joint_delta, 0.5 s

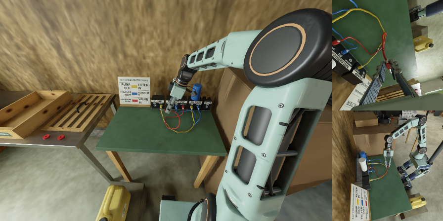R joints 19 21 34 97 7 59 -74, 514 152 192, 4 32 -95, -99 13 0, 17. Torso joints 250. Base. Head 3 41. Camera 4 140 615, 76 4 -65, 6 -100 0

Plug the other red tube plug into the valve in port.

R544472406516515443677483 B500500500 E499500
